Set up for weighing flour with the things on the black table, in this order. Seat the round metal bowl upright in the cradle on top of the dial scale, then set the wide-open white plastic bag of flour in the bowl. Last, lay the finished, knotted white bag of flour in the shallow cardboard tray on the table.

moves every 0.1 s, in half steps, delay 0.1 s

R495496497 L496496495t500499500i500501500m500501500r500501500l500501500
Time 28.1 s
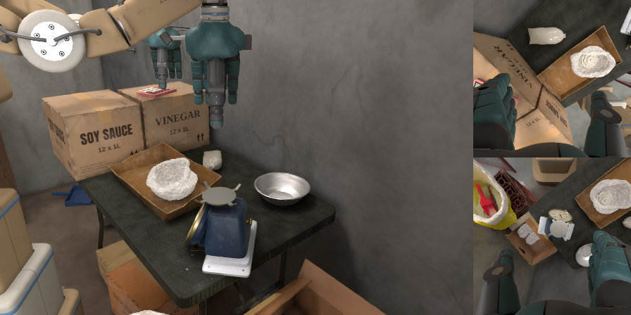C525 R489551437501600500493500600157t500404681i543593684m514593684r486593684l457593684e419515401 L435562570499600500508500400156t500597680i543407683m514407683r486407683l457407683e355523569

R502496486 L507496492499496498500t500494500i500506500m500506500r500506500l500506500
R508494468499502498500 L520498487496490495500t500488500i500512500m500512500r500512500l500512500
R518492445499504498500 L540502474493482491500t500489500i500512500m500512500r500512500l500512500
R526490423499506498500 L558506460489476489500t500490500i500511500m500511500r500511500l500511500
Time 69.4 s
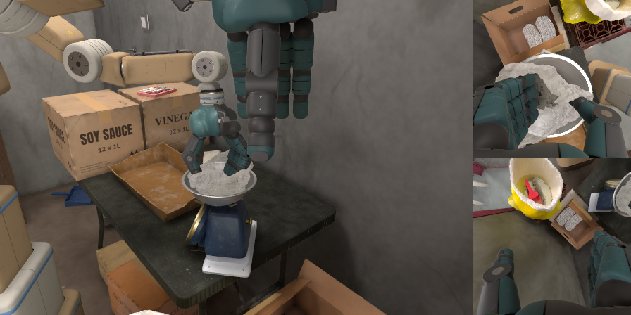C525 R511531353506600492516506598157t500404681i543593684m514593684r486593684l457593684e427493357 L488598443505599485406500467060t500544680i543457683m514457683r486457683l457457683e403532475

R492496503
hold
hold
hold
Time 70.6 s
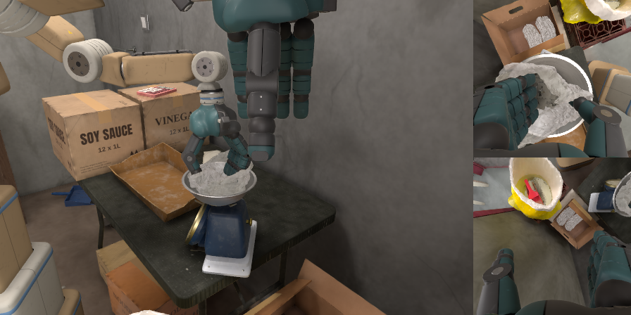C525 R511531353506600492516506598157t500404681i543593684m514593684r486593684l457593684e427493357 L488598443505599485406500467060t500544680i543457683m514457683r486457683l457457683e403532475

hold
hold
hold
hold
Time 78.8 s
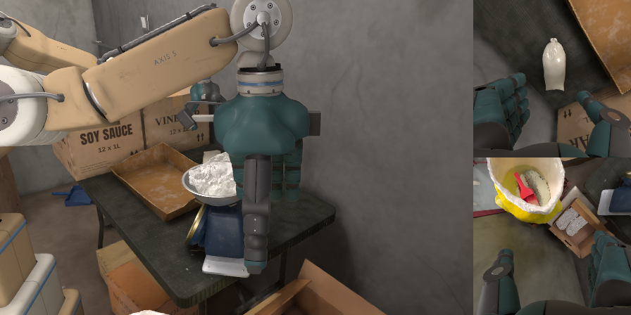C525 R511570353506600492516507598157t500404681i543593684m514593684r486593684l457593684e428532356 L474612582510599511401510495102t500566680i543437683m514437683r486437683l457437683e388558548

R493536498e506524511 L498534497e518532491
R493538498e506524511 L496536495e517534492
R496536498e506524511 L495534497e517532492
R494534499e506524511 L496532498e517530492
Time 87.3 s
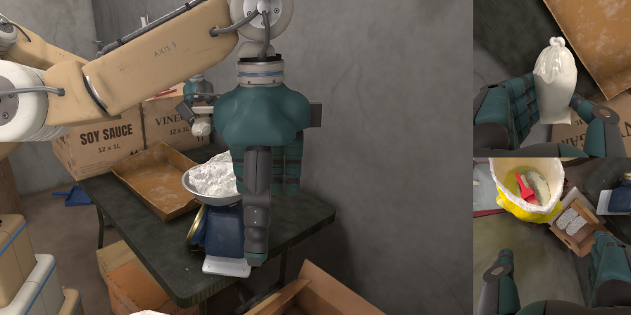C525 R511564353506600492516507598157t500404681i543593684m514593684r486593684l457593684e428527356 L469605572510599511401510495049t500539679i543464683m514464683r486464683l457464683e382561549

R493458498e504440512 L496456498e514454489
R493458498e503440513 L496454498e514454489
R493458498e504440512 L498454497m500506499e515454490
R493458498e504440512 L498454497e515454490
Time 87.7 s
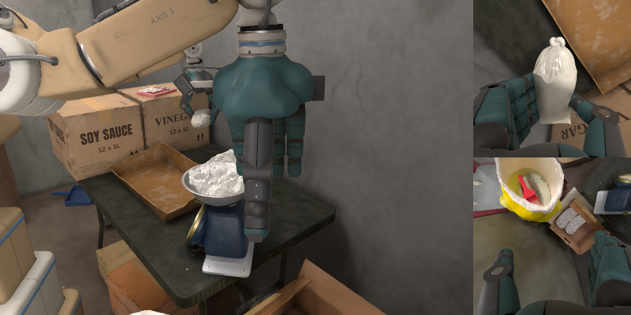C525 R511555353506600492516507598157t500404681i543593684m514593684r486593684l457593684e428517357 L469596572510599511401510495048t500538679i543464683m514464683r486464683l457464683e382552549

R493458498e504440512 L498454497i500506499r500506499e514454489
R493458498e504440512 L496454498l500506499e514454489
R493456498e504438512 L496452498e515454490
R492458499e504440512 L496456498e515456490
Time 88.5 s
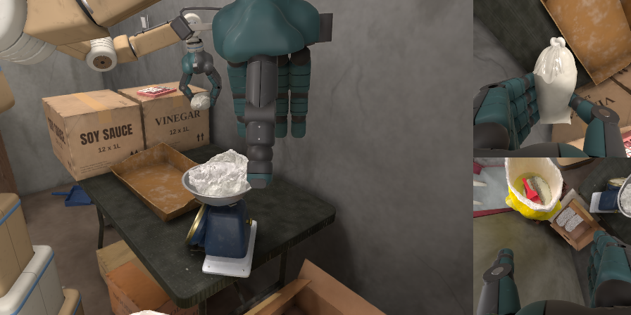C525 R511537353506600492516507598157t500404681i543593684m514593684r486593684l457593684e428500357 L469579572510599511401510495048t500538679i543464683m514464683r486464683l457464683e382535549

R493470498e504448512 L495468497e513458487
R493482498 L495478497e516472488
R493492498
hold
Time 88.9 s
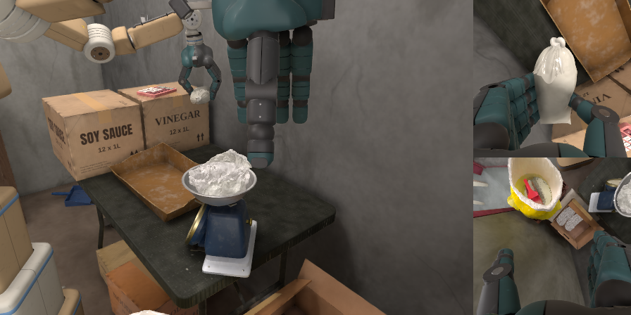C525 R511534353506600492516507598157t500404681i543593684m514593684r486593684l457593684e427495357 L468575572510599511401510495048t500538679i543464683m514464683r486464683l457464683e381530548

hold
hold
hold
hold
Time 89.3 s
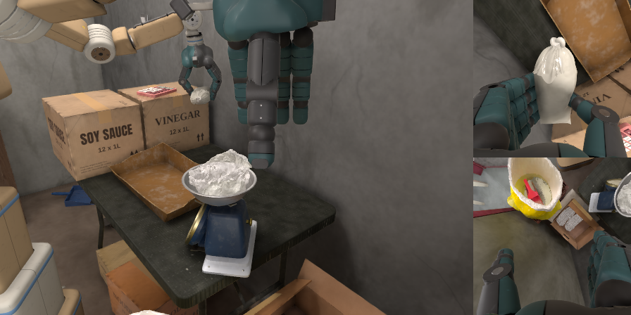C525 R511534353506600492516507598157t500404681i543593684m514593684r486593684l457593684e427495357 L469575572510599511401510495048t500538679i543464683m514464683r486464683l457464683e381530549

L487506487500496500500
L477522474500490500500
L464542460500482500500
L455554449500478500500
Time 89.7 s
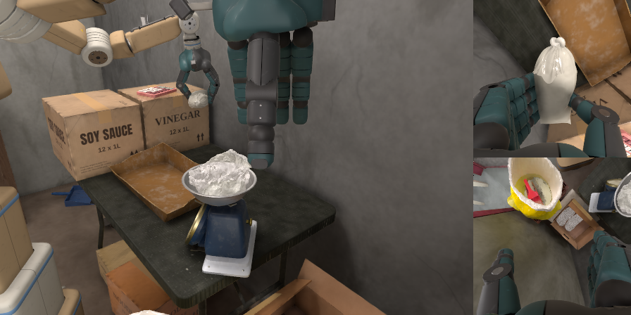C525 R511534353506600492516507598157t500404681i543593684m514593684r486593684l457593684e427495357 L465581568509599512401510487048t500538679i543464683m514464683r486464683l457464683e377536548

L449564441499476498500
L448566439499474498500
L446568438498474501500
L448568439498474501500
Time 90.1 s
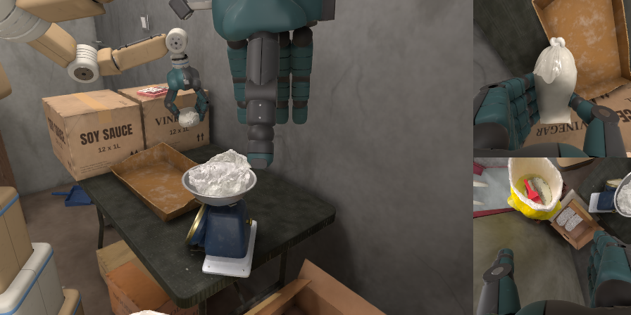C525 R511534353506600492516507598157t500404681i543593684m514593684r486593684l457593684e427495357 L454596555507599514406511469048t500538679i543464683m514464683r486464683l457464683e366549541

L448570439498474501500
L448570439498474501500
L448568439498474501500
L448568439498474501500
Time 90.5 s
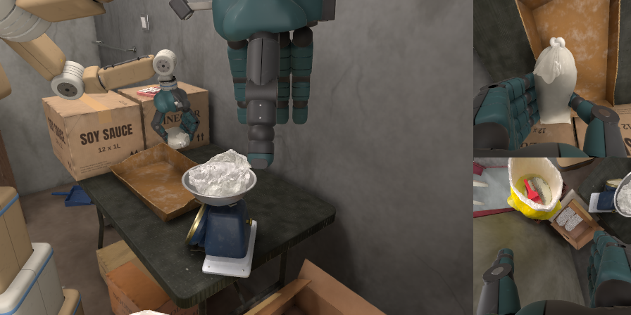C525 R511534353506600492516507598157t500404681i543593684m514593684r486593684l457593684e427495357 L443613542504599514414511450048t500538679i543464683m514464683r486464683l457464683e356561530

L451562444498476501500
L455558449498478501500
L465544462500482500500
L475528474500488500500
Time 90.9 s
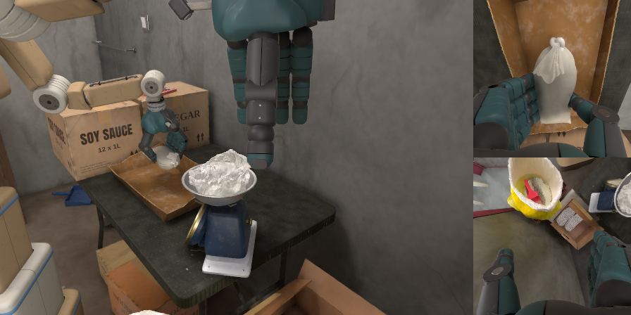C525 R511534353506600492516507598157t500404681i543593684m514593684r486593684l457593684e427495357 L433627531501599515424510436048t500538679i543464683m514464683r486464683l457464683e348568519

L487508487
hold
L499494498
hold
hold
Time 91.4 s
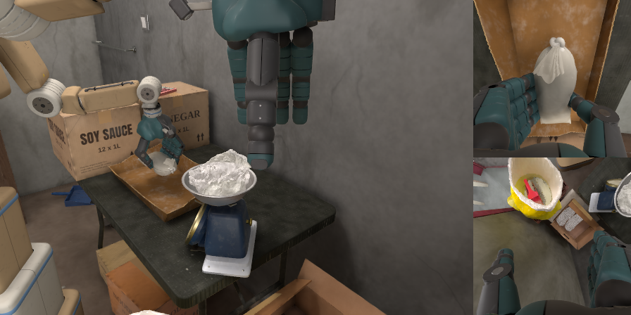C525 R511534353506600492516507598157t500404681i543593684m514593684r486593684l457593684e427495357 L432628530501599514425510435048t500538679i543464683m514464683r486464683l457464683e347569517

hold
L498496501
hold
L500496500
hold
L497494500502498499500
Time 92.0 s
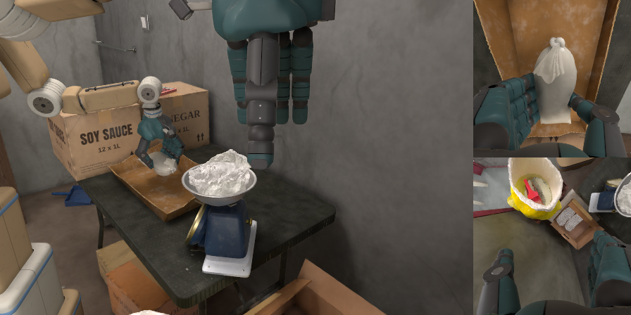C525 R511534353506600492516507598157t500404681i543593684m514593684r486593684l457593684e427495357 L432628530501599514425510435048t500538679i543464683m514464683r486464683l457464683e347569517

L497494500
L497496500500500500500
hold
hold
hold
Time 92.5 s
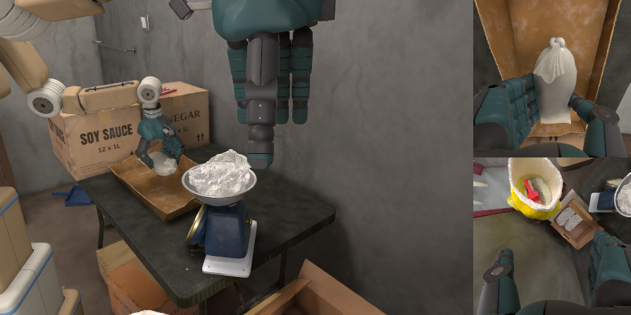C525 R511534353506600492516507598157t500404681i543593684m514593684r486593684l457593684e427495357 L432628530501599515425510435048t500538679i543464683m514464683r486464683l457464683e347569517

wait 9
Lm500506499
L499500498
L499516498
L497534500i500506499r500506499
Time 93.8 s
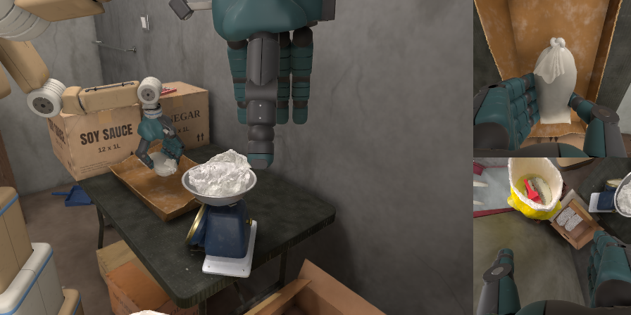C525 R511534353506600492516507598157t500404681i543593684m514593684r486593684l457593684e427495357 L432630530501599515425510435048t500538679i543464683m514464683r486464683l457464683e347569516

L496550498l500506499
L496554498
L497546500
L497534500
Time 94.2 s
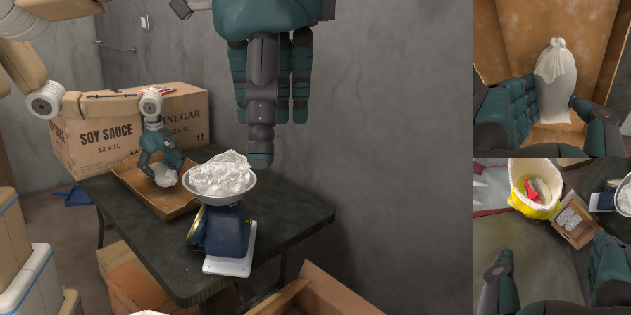C525 R511534353506600492516507598157t500404681i543593684m514593684r486593684l457593684e427495357 L432642530500599515425510435047t500538679i543464683m514464683r486464683l457464683e348570514

L497526500
L497520500t500488498i500504499m500504499r500504499l500504499
L497510500t500501501i500494501m500494501r500494501l500494501
Lt500519502i500480501m500480501r500480501l500480501
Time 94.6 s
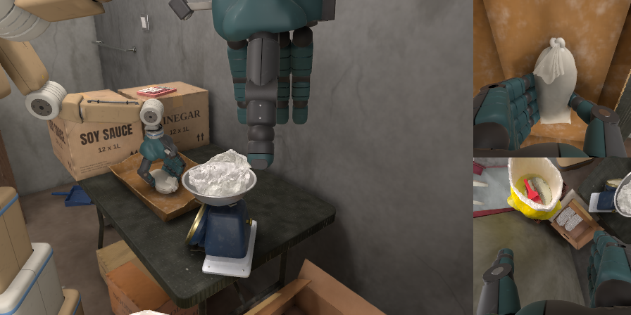C525 R511534353506600492516507598157t500404681i543593684m514593684r486593684l457593684e427495357 L432647530500599515425510435051t500539680i543462684m514462684r486462684l457462684e348570513

Lt500526501i500476500m500476500r500476500l500476500
Lt500526499i500481499m500479499r500480499l500480499
Lt500517499i500490499m500489499r500490499l500490499
Lt500508499m500496499
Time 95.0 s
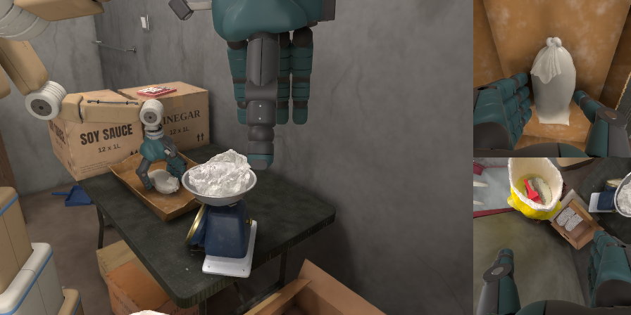C525 R511534353506600492516507598157t500404681i543593684m514593684r486593684l457593684e427495357 L432647530501599515425510435098t500563681i543438684m514438684r486438684l457438684e348570513

Lm500499500
hold
hold
hold
L499480498t500503500i500497500m500497500r500497500l500497500
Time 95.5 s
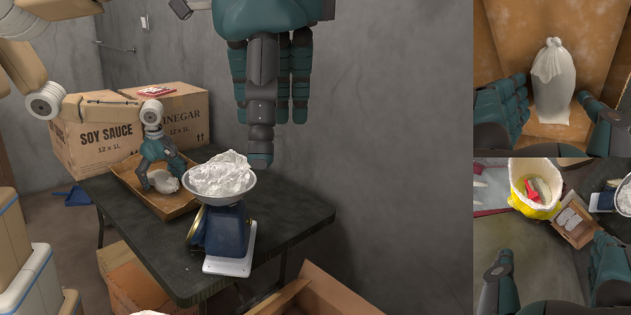C525 R511534353506600492516507598157t500404681i543593684m514593684r486593684l457593684e427495357 L432647530501599515425510435102t500566680i543438683m514438683r486438683l457438683e348570513

L499462498t500508500i500492500m500492500r500492500l500492500
L498442501t500511500i500489500m500489500r500489500l500489500
L497428500
L499414498
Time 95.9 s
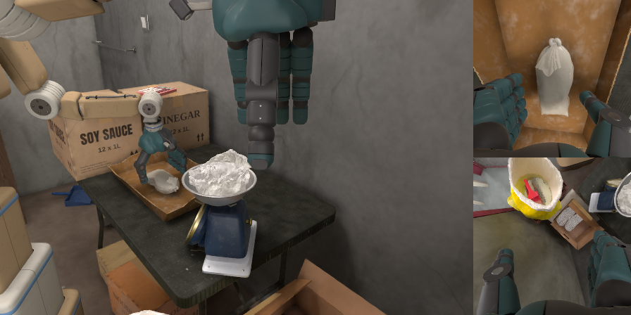C525 R511534353506600492516507598157t500404681i543593684m514593684r486593684l457593684e427495357 L432636530501599515425511435119t500574681i543428684m514428684r486428684l457428684e347570515

L497408500
L498414501
L500424500
L500442500
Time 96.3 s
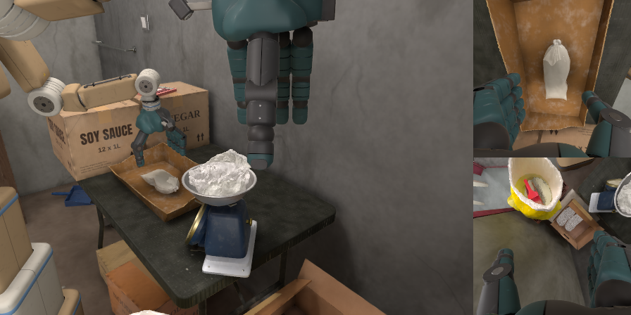C525 R511534353506600492516507598157t500404681i543593684m514593684r486593684l457593684e428495357 L432617530502599515425511435123t500576680i543427684m514427684r486427684l457427684e348568520

L499462498
L497480500
hold
hold
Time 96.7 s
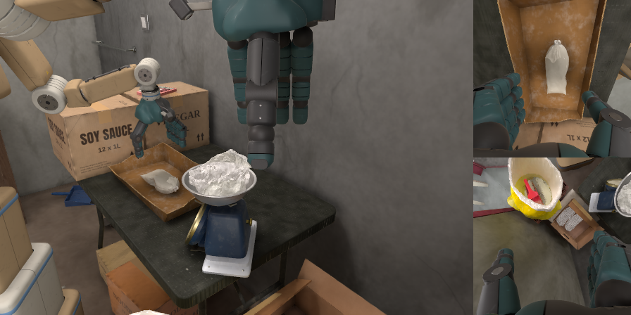C525 R511534353506600492516507598157t500404681i543593684m514593684r486593684l457593684e427495357 L432614530501599515425511434123t500576680i543427684m514427684r486427684l457427684e349567521

hold
hold
hold
hold
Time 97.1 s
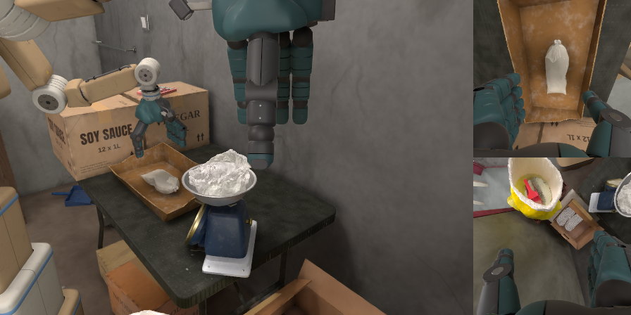C525 R511534353506600492516507598157t500404681i543593684m514593684r486593684l457593684e427495357 L432614530501599515425510434123t500576680i543427684m514427684r486427684l457427684e349567521

hold
hold
hold
hold
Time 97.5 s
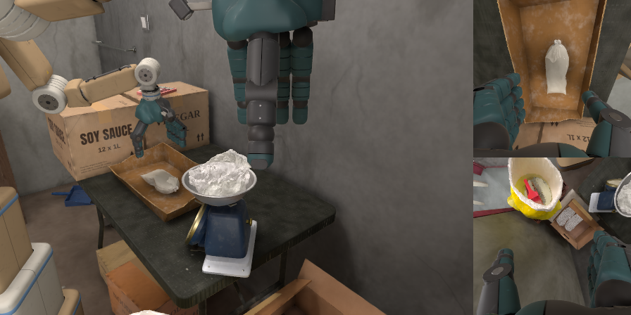C525 R511534353506600492516507598157t500404681i543593684m514593684r486593684l457593684e427495357 L432614530501599515425510434123t500576680i543427684m514427684r486427684l457427684e349567521

done
